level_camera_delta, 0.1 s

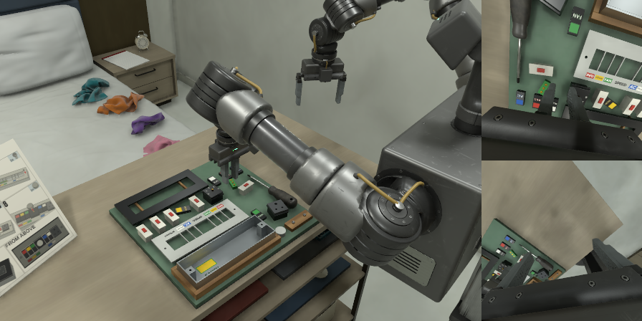R 231 597 1135, 0 100 0, 99 0 12, 110. L -29 759 972, 1 100 -1, -74 0 -67, 24. Base. Camera 848, 0 59 81, 100 0 0

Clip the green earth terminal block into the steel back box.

R500500500500500500500 L508518538501532501500 B500500500
